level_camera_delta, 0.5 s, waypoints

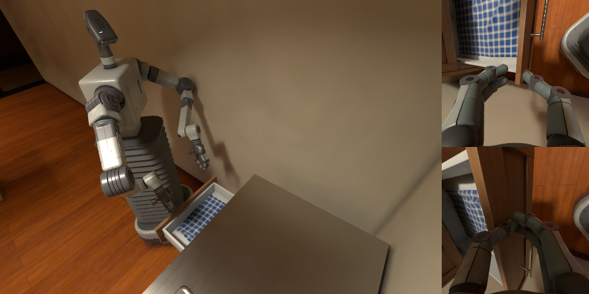R -340 1045 693, 41 84 -36, -64 55 54, 0, tips 0 -3 144, 12 5 147, -12 5 147. L -163 906 923, 19 88 -43, -70 43 57, 24, tips 0 21 146, 12 -20 147, -12 -20 146. Camera 1747, -4 63 77, 100 6 0

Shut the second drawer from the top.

R580501431490500488500t500501500i500498499m500498499 L500500500500500500499t500500500i500500500m500500500
